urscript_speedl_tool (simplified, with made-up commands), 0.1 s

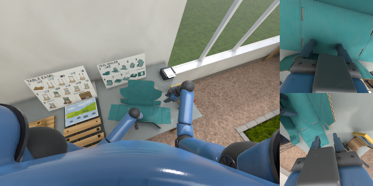R 207 733 383, -35 93 14, 34 -1 94, 45. L -32 870 278, 1 98 21, 100 0 -6, 80. Base. Camera 887, 0 86 51, 100 0 0

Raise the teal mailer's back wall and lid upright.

right: speedl(in_tool([0.009, 0.045, 0.018, 0.16, 0.01, 1.48]), a=5)
right: rq_move(224)
left: speedl(in_tool([-0.006, 0.001, 0.004, 0.00, 0.00, 0.00]), a=5)
left: rq_move(38)
set_base([0.000, 0.000, 0.00])
